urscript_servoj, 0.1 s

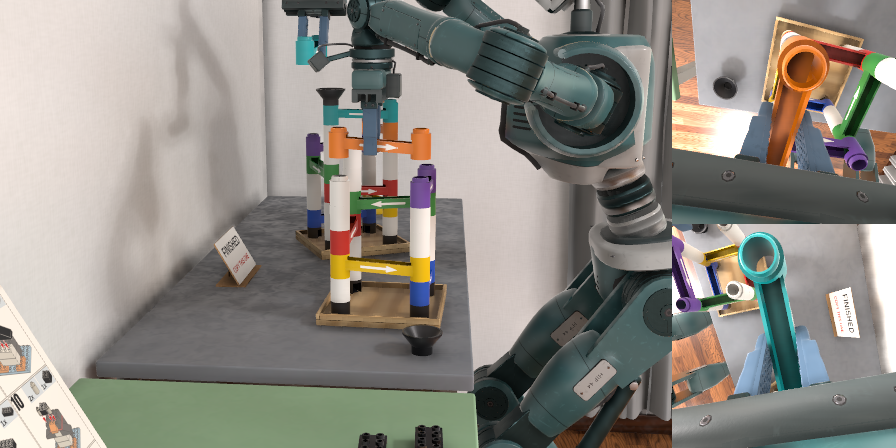R joints 130 -1 -111 49 -35 88 140, 505 60 430, 2 31 -95, 100 -4 1, 23. L joints 116 64 -94 115 -71 103 49, 380 277 291, 1 0 -100, -6 -100 0, 23. Torso joints 303. Base. Camera 263 1706 486, 12 -97 -22, -99 -12 -1
servoj([2.2736, -0.0152, -1.9459, 0.8556, -0.6095, 1.5370, 2.4427]) # right
rq_move(201) # right
servoj([2.0312, 1.1172, -1.6383, 2.0085, -1.2382, 1.7897, 0.8630]) # left
rq_move(202) # left
set_torso([0.303])
set_base([0.000, 0.000, 0.0000])

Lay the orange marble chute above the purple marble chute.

rq_move(255) # right
servoj([2.0174, 1.1234, -1.6435, 2.0188, -1.2510, 1.7759, 0.8635]) # left
rq_move(254) # left
